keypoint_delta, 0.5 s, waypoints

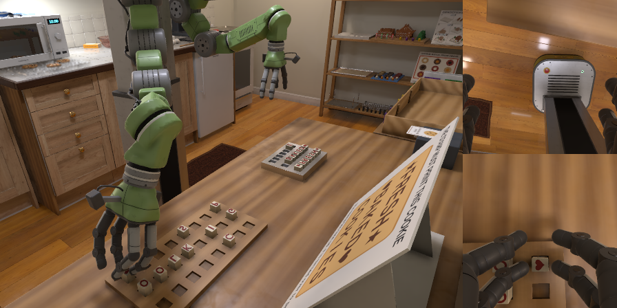R -205 432 422, -28 88 -37, -80 0 60, 24, tips 18 -20 147, 18 20 147, -18 20 147, -18 -20 146. L 157 358 1225, 0 100 0, -46 0 -89, 126, tips 18 74 147, 18 -74 147, -18 -74 147, -18 74 147. Base. Camera 486, -1 46 89, 100 2 0

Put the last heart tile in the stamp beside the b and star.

R499515500492499506510499493t500506500i500494500m500493500r500505500 L500500500500500500500500500 B500500500
